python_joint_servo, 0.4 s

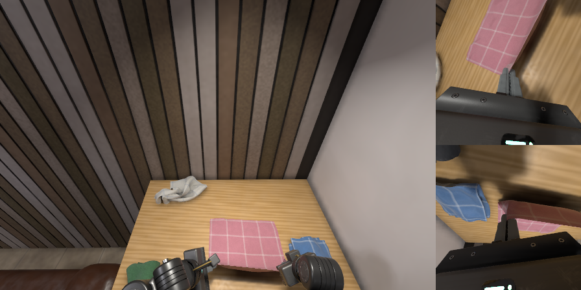R joints -11 12 -23 127 32 -88 154, 388 -228 910, 41 5 -91, -32 94 -9, 2. L joints -6 5 -25 117 -38 -68 -19, 390 19 910, 44 -44 -78, -90 -18 -40, 2. Torso joints 901. Base. Head 0 38. Camera 138 -2 1610, 79 0 -62, 0 -100 0
right.servo_j([-0.195, 0.212, -0.393, 2.209, 0.560, -1.535, 2.679])
right.gripper.move(0.002)
left.servo_j([-0.106, 0.081, -0.433, 2.036, -0.656, -1.185, -0.339])
left.gripper.move(0.002)
torso.move(0.901)
base.move(0.000, 0.000, 0.000)
head.move(0.000, 0.664)

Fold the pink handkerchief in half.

right.servo_j([0.001, 0.181, -0.376, 2.091, 0.536, -1.705, 2.670])
right.gripper.move(0.000)
left.servo_j([0.057, -0.006, -0.337, 1.930, -0.922, -1.287, -0.212])
left.gripper.move(0.000)
